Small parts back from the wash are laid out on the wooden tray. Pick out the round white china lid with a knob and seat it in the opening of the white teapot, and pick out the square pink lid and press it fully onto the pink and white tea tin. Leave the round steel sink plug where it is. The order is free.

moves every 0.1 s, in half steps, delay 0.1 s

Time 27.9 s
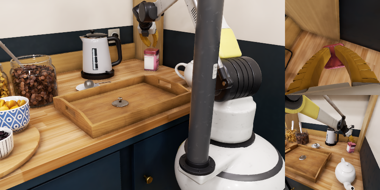C521 R512567620521575562595500468038e539485481

R483442450501500499540
R483450450500500500540
R487464463500500500540
R491472473500500500540
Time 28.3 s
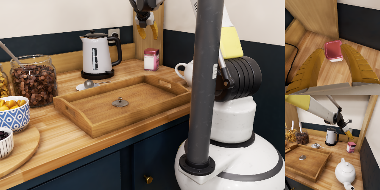C521 R509556611521575563595500468047e541479473

R496486487500500500540
R499496499500500500525
hold
hold
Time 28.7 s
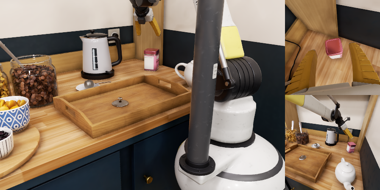C521 R508552607521575563595500468087e541477470

hold
hold
hold
hold
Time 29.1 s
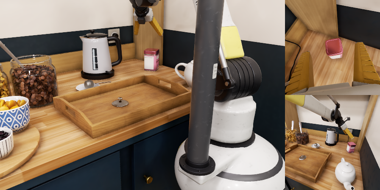C521 R508552607521575563595500468111e541477470

hold
hold
hold
hold
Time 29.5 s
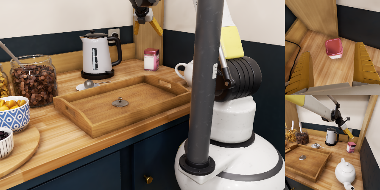C521 R508553607521575563595500468111e541477470

hold
hold
hold
hold
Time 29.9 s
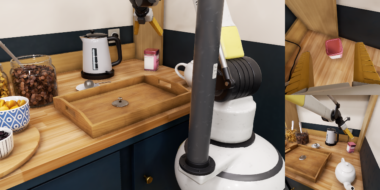C521 R508553607521575563595500468111e541477470

done
